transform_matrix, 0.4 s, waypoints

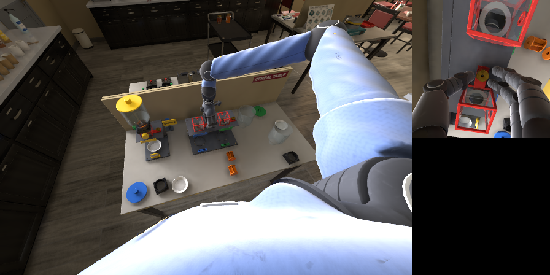R 709 -192 207, 0 0 -100, -99 -15 0, 32, tips 0 -26 176, 15 32 178, -15 25 178. Base. Head -15 56. Camera 127 -23 927, 54 -14 -83, -26 -97 0
matrix: 0.149 -0.989 0.004 0.709 -0.989 -0.149 -0.001 -0.192 0.001 -0.004 -1.000 0.207; gripper: 0.032; thumb: 0.000 -0.026 0.176; index: 0.015 0.032 0.178; middle: -0.015 0.025 0.178
base: 0.000 0.000 0.000
head: -0.260 0.977

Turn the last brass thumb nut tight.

matrix: 0.405 -0.914 0.002 0.710 -0.914 -0.405 0.002 -0.192 -0.001 -0.003 -1.000 0.206; gripper: 0.028; index: 0.015 0.025 0.178
base: 0.000 0.000 -0.001
